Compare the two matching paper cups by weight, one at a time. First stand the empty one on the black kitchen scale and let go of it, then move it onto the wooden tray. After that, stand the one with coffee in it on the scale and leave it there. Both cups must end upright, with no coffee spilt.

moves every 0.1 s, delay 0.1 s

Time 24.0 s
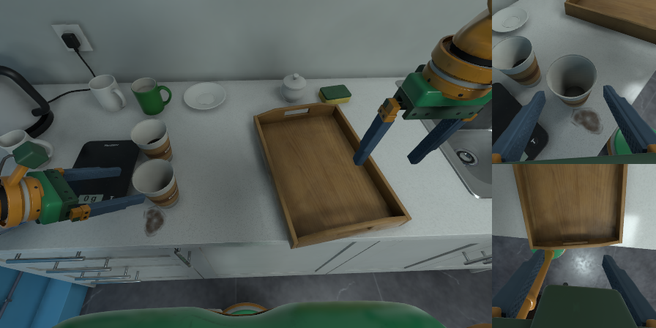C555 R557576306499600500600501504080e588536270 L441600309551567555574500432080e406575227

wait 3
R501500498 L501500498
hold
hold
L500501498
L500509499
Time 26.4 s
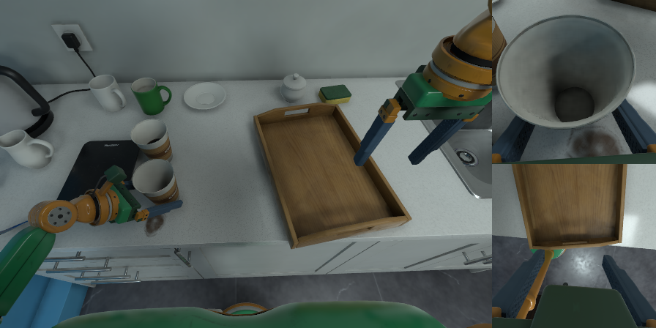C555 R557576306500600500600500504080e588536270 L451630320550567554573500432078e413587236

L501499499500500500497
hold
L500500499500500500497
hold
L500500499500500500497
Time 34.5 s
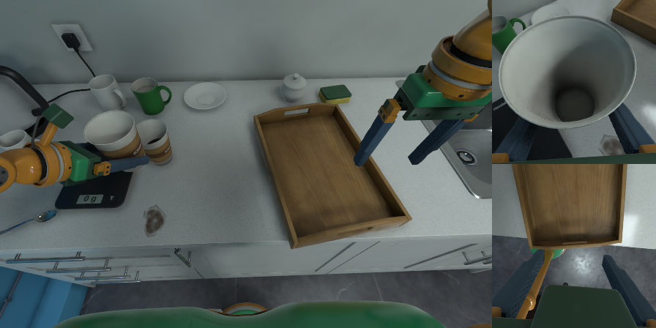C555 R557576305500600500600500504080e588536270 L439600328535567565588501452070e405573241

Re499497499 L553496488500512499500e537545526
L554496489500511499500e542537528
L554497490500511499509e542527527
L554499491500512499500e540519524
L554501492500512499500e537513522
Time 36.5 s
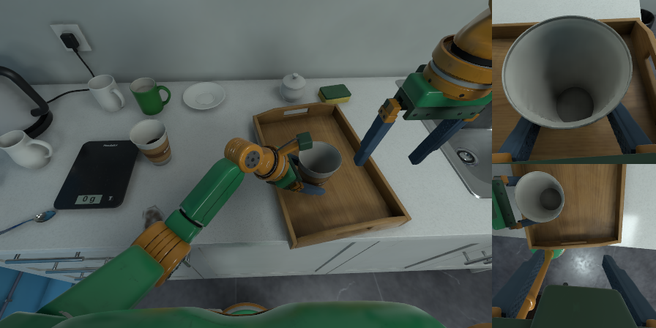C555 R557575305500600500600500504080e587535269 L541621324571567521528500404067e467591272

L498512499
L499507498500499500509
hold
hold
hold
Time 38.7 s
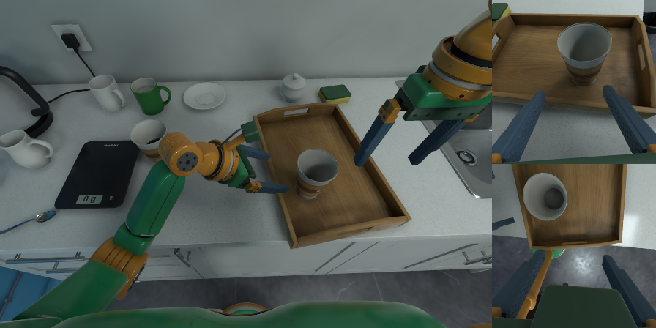C555 R557576305499600500600501504080e588535269 L514606321568567531542500409080e448596268

L446488511500485501500
L445491512499486501500
L444494513499486500500
L444496513500486500500
L444498512500486501500
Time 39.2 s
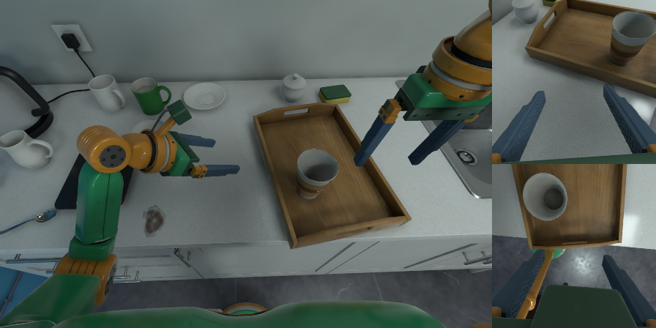C555 R557576305499600500600501504080e588535269 L485600327557567547564499423080e438596264

L444499513500486501500
L443501513500486501500
L443503512500487501500
L444504512500488501500
L449504511501489501500
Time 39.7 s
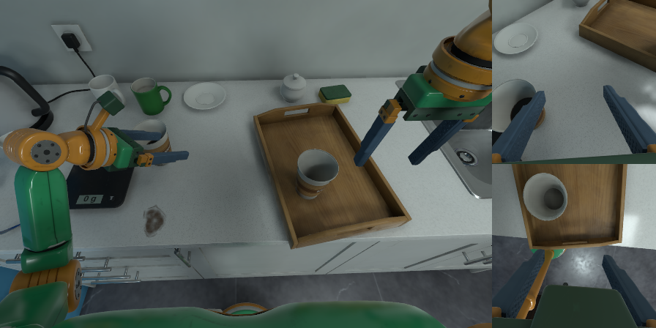C555 R557576305499600500600501504080e588535269 L455600334544567560581499441080e428594259

L457504508501491501500
L466503506500494501500
L477502504500496501500
L486501502
L494501500
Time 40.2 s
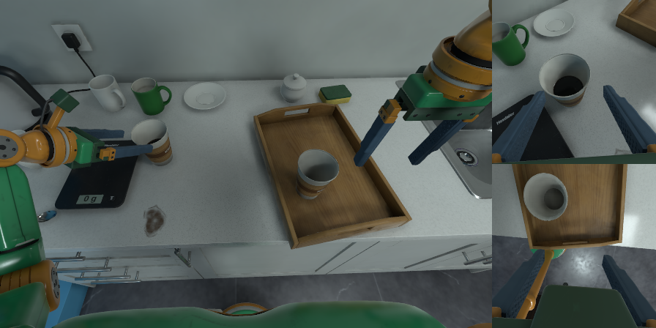C555 R557576305500600500600500504080e588535269 L434601338536567565588500452080e423591258

L499500499500499500500
hold
hold
L500508500
L500519502
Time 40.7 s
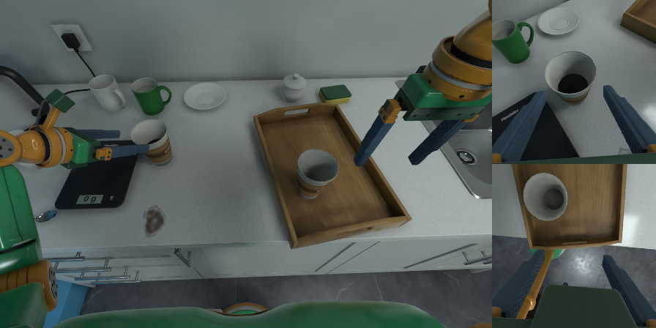C555 R557576305500600500600500504080e588535269 L433602338535567565588500453080e423590258

L502531507
L504538511
L508540517
L511537520
L511529519
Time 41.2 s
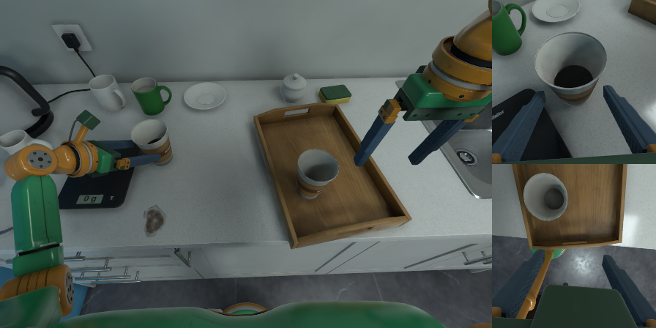C555 R557576305500600500600500504080e588535269 L435618344536567565588499453080e428594258

L510521516
L507514512
L504508507
L502503503
L501500500
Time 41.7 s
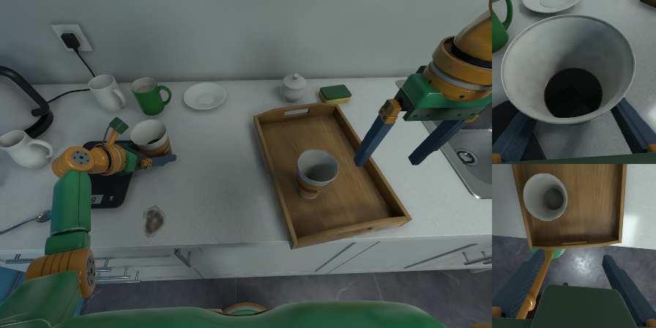C555 R557576305500600500600500504080e588535269 L439630353535567565588500453080e433593264

hold
hold
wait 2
L499500499
hold
L499499499
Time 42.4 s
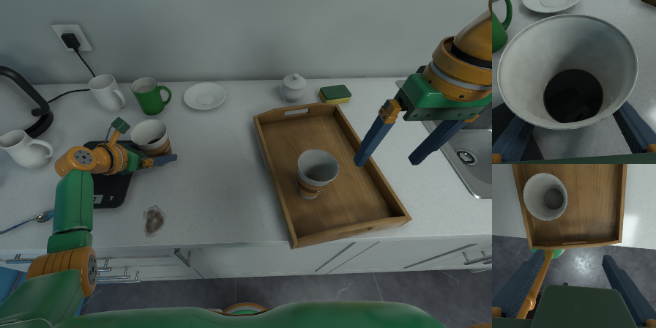C555 R557576305500600500600500504080e588535269 L439630353535567565588500453080e433593264

hold
hold
L500500499500500500497
hold
L500499498500500500497
hold
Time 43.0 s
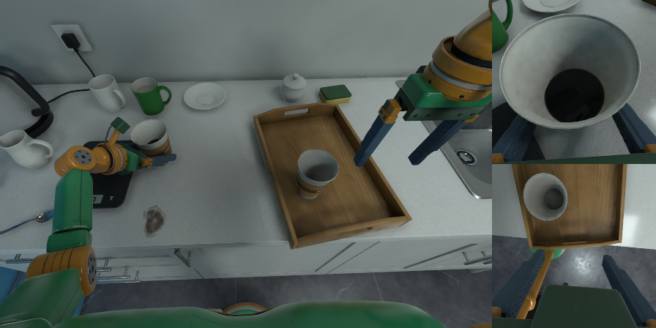C555 R557576305500600500600500504080e588535269 L439630353535567565588500453077e433593265

L500500499500500500497
hold
L500499499500500500497
hold
hold
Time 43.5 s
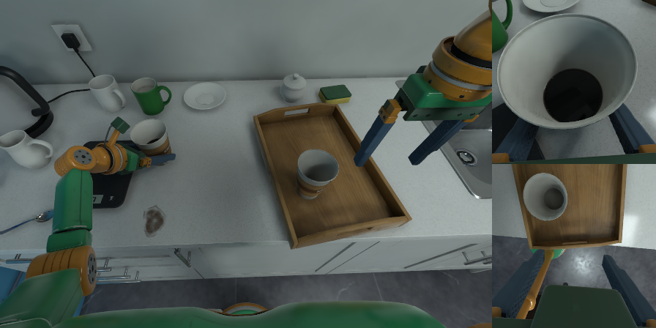C555 R557576305500600500600500504080e588535269 L439630353535567565588499453070e433593265

L500497498501500500497
L500494498
L498488498
L493482497500499500500
L483481495500496500497
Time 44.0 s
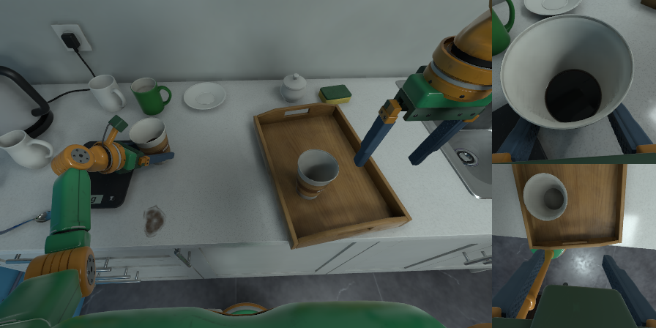C555 R557576305500600500600500504080e588535269 L438627353535567566588500453068e433593264

L473483492500494500500
L463488489500493500500
L455493488500491500500
L452497488500491500500e482493492
L453501488500491500500e484492492
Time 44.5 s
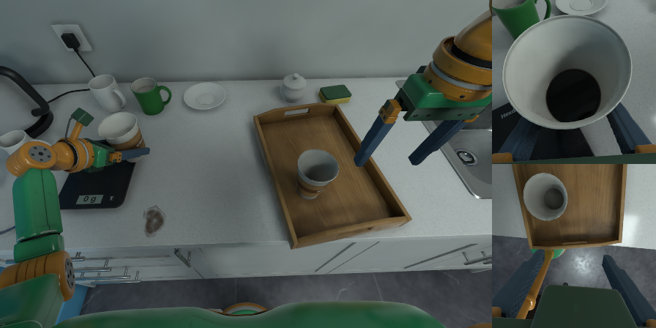C555 R557576305500600500600500504080e588535269 L422620348527567569593500463066e426591261

L460505489500492500497
L468507491500493501500
L479509494500495501500
L488511496500497501500
L495509497
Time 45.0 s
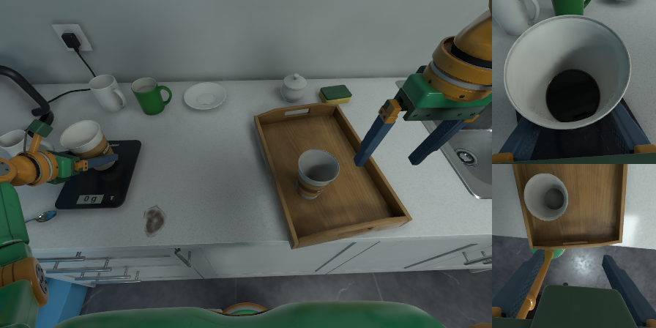C555 R557576305500600500600500504080e589535269 L403623344519567572597499475065e421588258

L499506498
hold
hold
L501502499
hold
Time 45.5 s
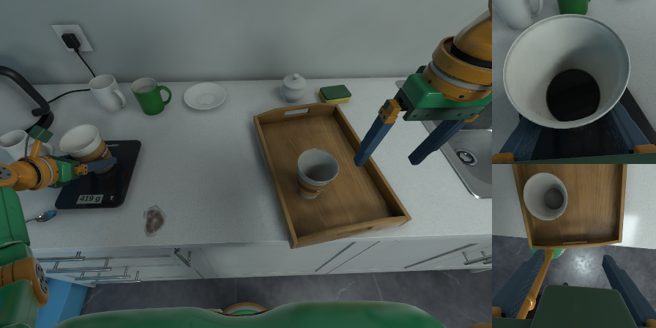C555 R557576305500600500600500504080e588535270 L401625344517567572597500477064e421588259

L501502499500499500516
hold
L501500499500500500500
hold
hold
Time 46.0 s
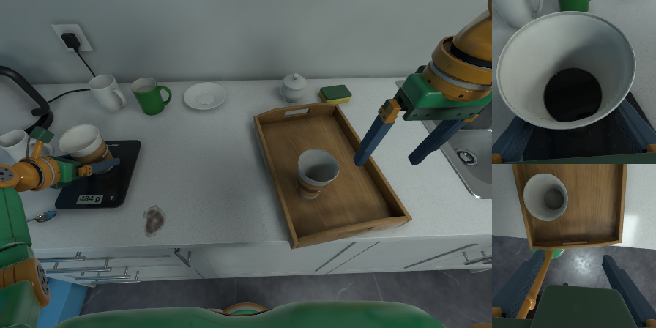C555 R557576305500600500600500504080e588535269 L401626343517567572597500477080e421589258

L499495494
L498489488
L495479476
L493470466
L492465462
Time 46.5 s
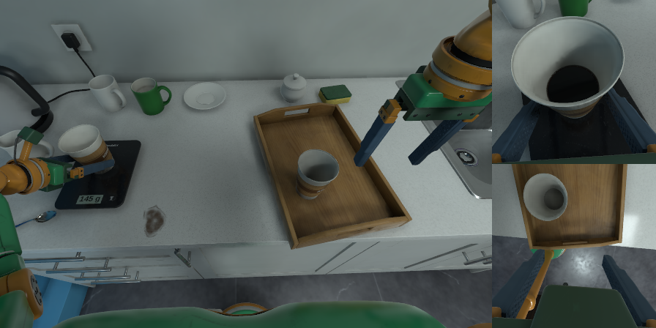C555 R557576305500600500600500504080e588535269 L400621338517567572597500477080e419590253

L493463464
L495459471
L496457478
L498464486
L500474493
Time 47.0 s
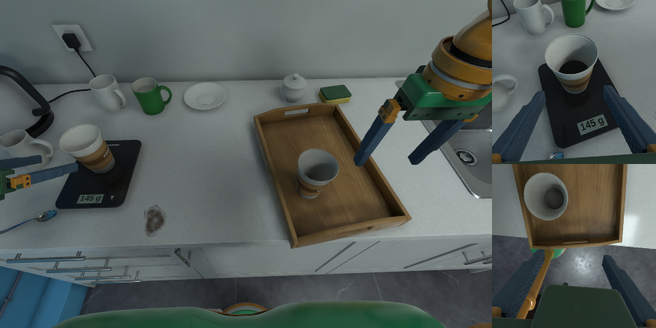C555 R557576306500600500600500504080e588535270 L396600322516567573597500478080e413586243

L501486498
hold
hold
hold
hold
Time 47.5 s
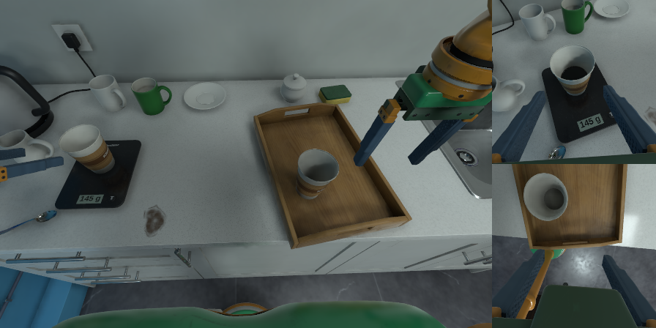C555 R557576306500600500600500504080e588535270 L396593320517567572597500477080e411583244

hold
hold
hold
hold
hold
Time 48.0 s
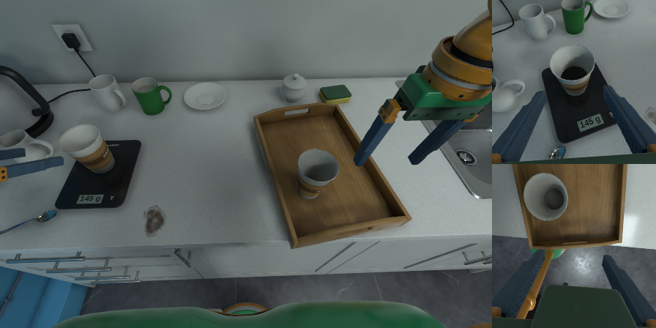C555 R557576306500600500600500504080e588535270 L396593320517567572597500477080e411583244

done
